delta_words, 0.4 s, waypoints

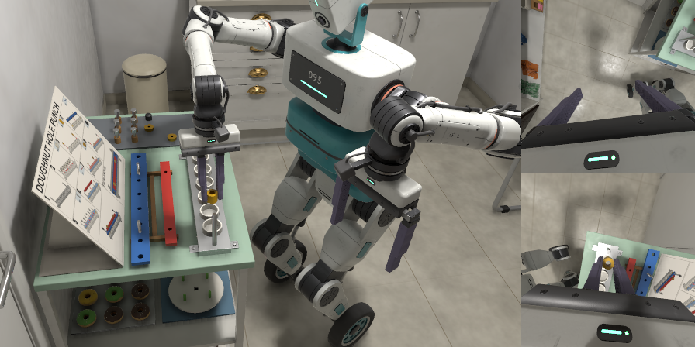R -68 806 890, 5 99 -16, -97 0 -26, 25. L 228 672 637, 0 100 0, -61 0 79, 128. Base. Camera 972, 4 64 77, 100 -6 0

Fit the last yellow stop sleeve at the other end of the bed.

R right 8 down 9 near 23 cw 4 close 2 L right 0 tipaway 0 B500500500
